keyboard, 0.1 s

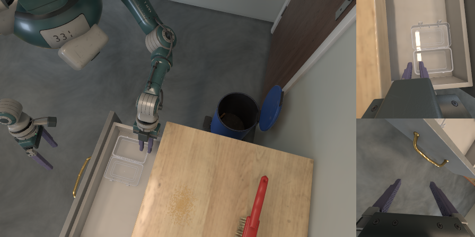R -437 820 172, 11 94 -32, 15 -34 -93, 80. L -118 852 202, -13 93 -35, -96 -4 27, 18. Camera 1643, 0 94 35, 100 0 0

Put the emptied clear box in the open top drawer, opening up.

L> a2 r16 w5 z24
